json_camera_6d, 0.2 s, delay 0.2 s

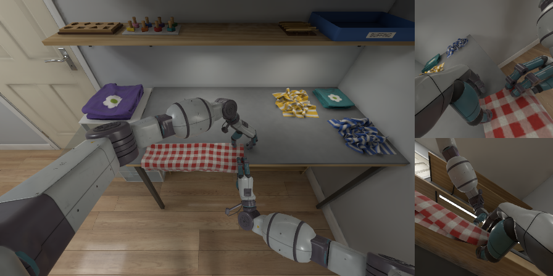R 162 134 825, -5 -70 71, 0 -71 -70, 45, tips 22 25 153, 30 90 155, 6 91 154. L 182 39 860, -4 67 74, -100 -5 0, 50, tips 21 -23 153, 30 -93 154, 6 -93 154. Base. Head 0 49. Camera 1494, 0 -66 -75
{"right": {"position": [0.162, 0.134, 0.825], "rotation": [-0.999, 0.031, -0.033, 0.001, -0.713, -0.701], "gripper": 0.045, "thumb": [0.022, 0.025, 0.153], "index": [0.030, 0.090, 0.155], "middle": [0.006, 0.091, 0.154]}, "left": {"position": [0.182, 0.039, 0.860], "rotation": [-0.036, 0.741, -0.670, -0.999, -0.052, -0.003], "gripper": 0.050, "thumb": [0.021, -0.023, 0.153], "index": [0.030, -0.093, 0.154], "middle": [0.006, -0.093, 0.154]}, "base": [0.000, 0.000, 0.000], "head": [-0.001, 0.851]}

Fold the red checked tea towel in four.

{"right": {"position": [0.163, 0.143, 0.812], "rotation": [-0.999, 0.032, -0.034, 0.001, -0.712, -0.702], "gripper": 0.046, "thumb": [0.022, 0.025, 0.153], "index": [0.030, 0.091, 0.154], "middle": [0.006, 0.091, 0.154]}, "left": {"position": [0.182, 0.041, 0.862], "rotation": [-0.036, 0.742, -0.670, -0.998, -0.055, -0.007], "gripper": 0.051, "thumb": [0.021, -0.022, 0.153], "index": [0.030, -0.093, 0.155], "middle": [0.006, -0.094, 0.155]}, "base": [0.000, 0.000, 0.000], "head": [-0.003, 0.851]}
